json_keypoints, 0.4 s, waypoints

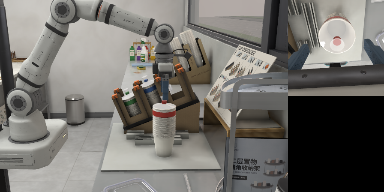R 623 -38 263, 0 0 -100, 5 -100 0, 108. Camera 602 -1214 573, -5 96 -26, 100 5 -1
{"arm": {"points": [622.6, -38.2, 382.7, 619.4, 25.8, 262.6, 626.2, -102.4, 262.7]}}

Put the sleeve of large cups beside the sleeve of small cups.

{"arm": {"points": [623.1, -40.8, 304.2, 619.9, 21.8, 184.2, 626.6, -103.4, 184.3]}}
